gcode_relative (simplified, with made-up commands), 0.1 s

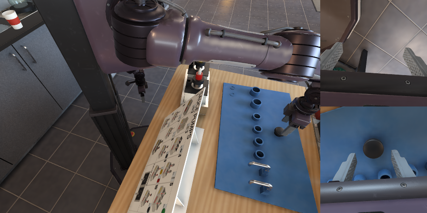R 623 -257 850, 0 0 -100, -60 -80 0, 62. L 60 330 544, 0 0 -100, 0 100 0, 110. Base. Camera 58 -538 1478, 9 62 -78, 98 -19 -3

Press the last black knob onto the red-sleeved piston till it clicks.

G4 P0
